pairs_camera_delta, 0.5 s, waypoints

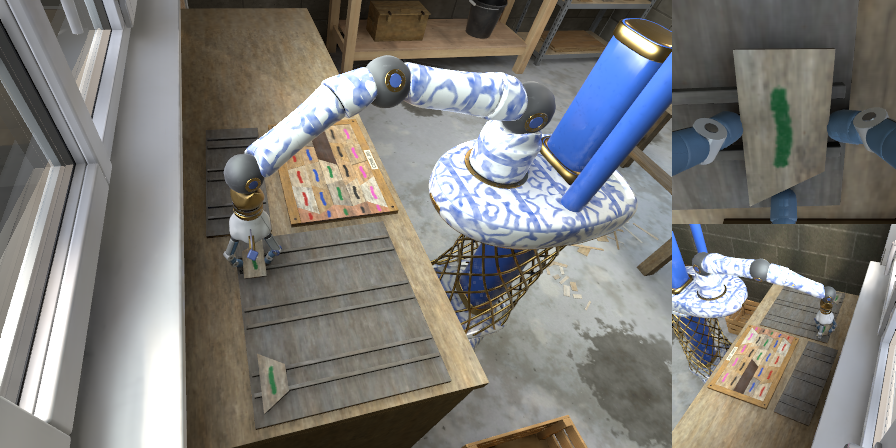R -194 70 929, -9 65 75, -95 -29 14, 59, tips 0 -36 146, 32 18 146, -34 19 147. Base. Camera 781, 10 -65 -76

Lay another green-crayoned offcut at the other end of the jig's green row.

position x=+2 y=-14 z=-15 rotation rx=+0.0 ry=+0.1 rz=+0.2 grip=-3 thumb thumb_x=+0 thumb_y=+2 thumb_z=+0 index index_x=-1 index_y=-2 index_z=-1 middle middle_x=+0 middle_y=+0 middle_z=+0 | base forward=+0 left=+0 turn_left=+0.0
